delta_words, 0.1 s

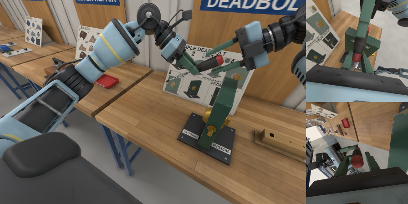R 190 166 384, -78 56 28, 47 82 -34, 50. L 140 195 400, 74 63 -26, -32 -2 -95, 25. Base. Camera 491, 0 65 76, 100 0 0

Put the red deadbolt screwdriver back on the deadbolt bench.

R right 20 up 14 near 8 tipaway 0 L right 0 tipaway 0 close 25
